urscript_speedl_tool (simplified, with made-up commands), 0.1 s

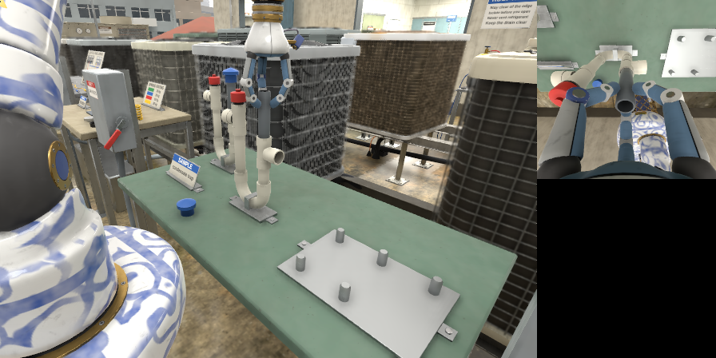R -6 122 653, -3 100 0, 21 1 -98, 23, tips 0 -19 146, 15 9 146, -19 10 146. Base. Camera 413, 0 43 90, 100 -1 0

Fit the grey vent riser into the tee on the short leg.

speedl(in_tool([0.000, -0.001, -0.008, 0.00, 0.00, 0.00]), a=5)
rq_move(209)
set_thumb([0.000, 0.000, 0.000])
set_index([0.019, 0.010, 0.003])
set_middle([-0.012, 0.010, 0.003])
set_base([0.000, 0.000, 0.00])
